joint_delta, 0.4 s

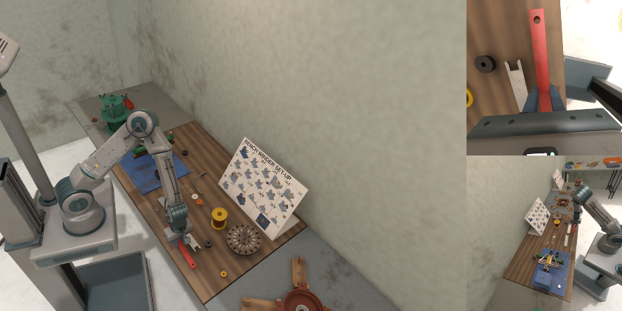R joints -15 45 -48 128 63 36 -7, 414 -161 861, 0 0 -100, -96 -28 0, 22. Torso joints 558. Base. Camera 311 -853 2033, 30 67 -68, 94 -33 9

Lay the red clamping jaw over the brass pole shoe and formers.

R320390456557376489474479 B500500500
